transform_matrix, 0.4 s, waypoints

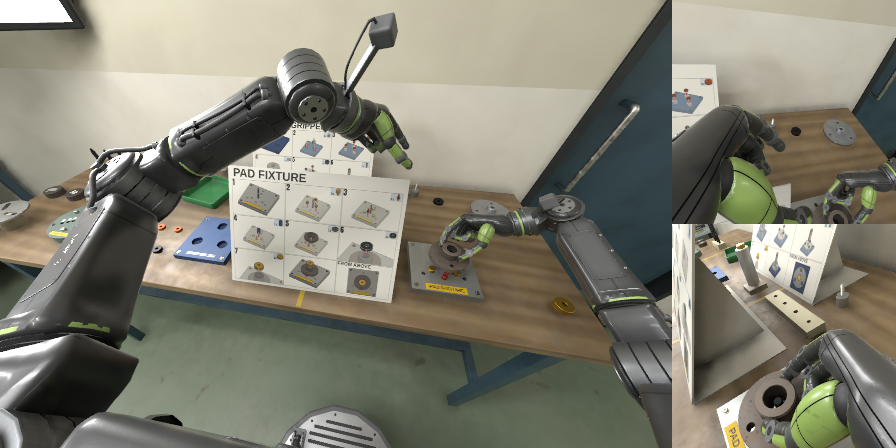R 516 -213 994, -52 55 -66, 74 68 -1, 23, tips 15 21 124, 15 72 125, 7 45 62, -10 43 56, -22 42 51. L 523 -46 1234, 0 -73 -69, -100 -1 0, 40, tips 15 -9 124, 15 -85 125, 6 -43 74, -10 -40 66, -22 -39 59. Base. Head 10 44. Camera 107 13 1430, 71 13 -69, 17 -98 0
right matrix: -0.439 0.736 -0.515 0.516 0.489 0.677 0.550 -0.213 0.753 -0.011 -0.657 0.994; gripper: 0.023; thumb: 0.015 0.021 0.124; index: 0.015 0.072 0.125; middle: 0.007 0.045 0.062; ring: -0.010 0.043 0.056; little: -0.022 0.042 0.051
left matrix: 0.006 -1.000 0.003 0.523 -0.686 -0.006 -0.728 -0.046 0.728 0.003 -0.686 1.234; gripper: 0.040; thumb: 0.015 -0.009 0.124; index: 0.015 -0.085 0.125; middle: 0.006 -0.043 0.074; ring: -0.010 -0.040 0.066; little: -0.022 -0.039 0.059
base: 0.000 0.000 0.000
head: 0.175 0.760

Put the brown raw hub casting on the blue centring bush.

right matrix: -0.437 0.736 -0.517 0.516 0.487 0.677 0.552 -0.213 0.756 -0.010 -0.654 0.983; gripper: 0.008; thumb: 0.020 0.050 0.116; index: 0.019 0.044 0.116; middle: 0.007 0.044 0.063; ring: -0.010 0.044 0.055; little: -0.021 0.042 0.051
left matrix: 0.006 -1.000 0.003 0.523 -0.686 -0.006 -0.728 -0.046 0.728 0.003 -0.686 1.235; thumb: 0.015 -0.010 0.124; middle: 0.006 -0.044 0.073; little: -0.021 -0.040 0.059
